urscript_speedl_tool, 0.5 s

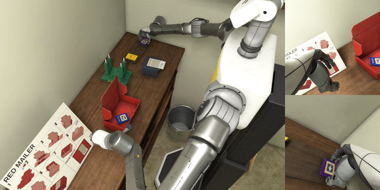R 44 1165 1443, 0 100 0, -75 0 66, 51, tips 13 17 134, 25 83 135, 6 86 135, -11 46 60. L -157 1021 520, 0 98 20, 90 9 -42, 51, tips 13 -17 134, 25 -85 136, 7 -84 135, -11 -43 72. Base. Camera 2014, 2 79 62, 100 -2 0

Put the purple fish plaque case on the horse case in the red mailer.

speedl(in_tool([0.053, -0.060, -0.148, -0.01, -0.01, -0.08]), a=5) # right
rq_move(166) # right
set_thumb([0.000, 0.000, 0.000]) # right
set_index([0.000, 0.000, 0.000]) # right
set_middle([0.000, 0.000, 0.000]) # right
set_ring([0.000, 0.000, 0.000]) # right
speedl(in_tool([0.001, 0.001, -0.001, 0.00, 0.00, 0.00]), a=5) # left
rq_move(129) # left
set_thumb([0.000, 0.000, 0.000]) # left
set_index([0.000, 0.000, 0.000]) # left
set_middle([0.000, 0.000, 0.000]) # left
set_ring([0.000, 0.000, 0.000]) # left
set_base([0.000, 0.000, 0.000])
